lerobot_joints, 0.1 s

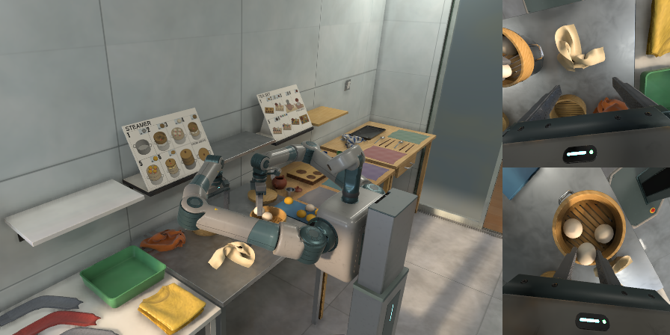R joints 100 19 -85 106 101 -95 41, 528 -16 164, 0 0 -100, -73 68 0, 45. L joints 107 40 -91 101 -75 97 -118, 595 210 206, 0 0 -100, 0 100 0, 128. Torso joints 596. Base. Camera -549 1257 1126, 61 -68 -40, -74 -67 1
{"right_j1.pos": 100.3, "right_j2.pos": 19.2, "right_j3.pos": -85.2, "right_j4.pos": 106.3, "right_j5.pos": 101.3, "right_j6.pos": -95.1, "right_j7.pos": 40.7, "right_grip.pos": 35, "left_j1.pos": 107.4, "left_j2.pos": 39.6, "left_j3.pos": -91.1, "left_j4.pos": 100.5, "left_j5.pos": -75.0, "left_j6.pos": 97.3, "left_j7.pos": -118.2, "left_grip.pos": 100, "t1.pos": 596.0, "forward.pos": 0.0, "left.pos": 0.0, "turn_left.pos": 0.0}

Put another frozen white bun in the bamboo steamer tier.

{"right_j1.pos": 100.0, "right_j2.pos": 19.3, "right_j3.pos": -85.4, "right_j4.pos": 106.6, "right_j5.pos": 100.9, "right_j6.pos": -95.0, "right_j7.pos": 40.8, "right_grip.pos": 34, "left_j1.pos": 107.4, "left_j2.pos": 39.6, "left_j3.pos": -91.1, "left_j4.pos": 100.5, "left_j5.pos": -75.0, "left_j6.pos": 97.3, "left_j7.pos": -118.2, "left_grip.pos": 100, "t1.pos": 595.9, "forward.pos": 0.0, "left.pos": -0.1, "turn_left.pos": 0.0}
